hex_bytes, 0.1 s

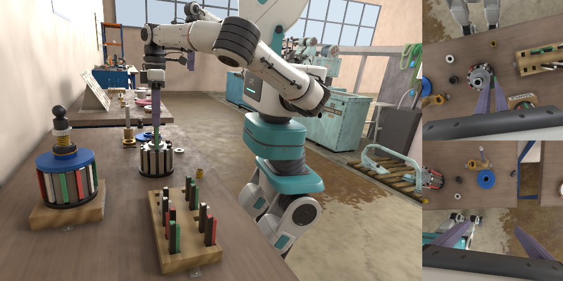R -98 70 1265, 0 100 0, -15 0 99, 128. L -166 218 765, 0 100 0, 26 0 -97, 12. Base. Camera 419, 2 33 94, 100 -6 0

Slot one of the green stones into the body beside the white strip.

8008008008008008000007FF80286C800800800F25800800800
